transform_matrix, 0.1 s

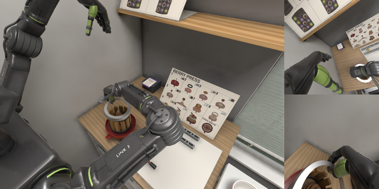R 452 70 1070, 4 17 -98, 23 96 18, 7, tips 15 34 124, 24 55 125, 6 56 125, -11 43 56, -22 42 51. L 500 93 1440, -22 -3 -97, -97 -9 22, 96, tips 15 12 123, 21 -106 124, 4 -106 125, -13 -107 122, -28 -104 102. Base. Camera 107 -417 1651, 58 43 -69, 58 -81 -2
right matrix: -0.971 0.234 0.041 0.452 0.237 0.956 0.174 0.070 0.001 0.179 -0.984 1.070; gripper: 0.007; thumb: 0.015 0.034 0.124; index: 0.024 0.055 0.125; middle: 0.006 0.056 0.125; ring: -0.011 0.043 0.056; little: -0.022 0.042 0.051
left matrix: 0.090 -0.971 -0.223 0.500 -0.996 -0.085 -0.032 0.093 0.012 0.225 -0.974 1.440; gripper: 0.096; thumb: 0.015 0.012 0.123; index: 0.021 -0.106 0.124; middle: 0.004 -0.106 0.125; ring: -0.013 -0.107 0.122; little: -0.028 -0.104 0.102
base: 0.000 0.000 0.000

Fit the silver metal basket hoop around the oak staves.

right matrix: -0.971 0.234 0.040 0.452 0.237 0.959 0.155 0.070 -0.002 0.160 -0.987 1.067; gripper: 0.000; thumb: 0.016 0.046 0.120; index: 0.023 0.051 0.124; middle: 0.006 0.051 0.123; ring: -0.011 0.043 0.055; little: -0.021 0.041 0.051
left matrix: 0.090 -0.971 -0.223 0.500 -0.996 -0.085 -0.033 0.093 0.013 0.225 -0.974 1.439
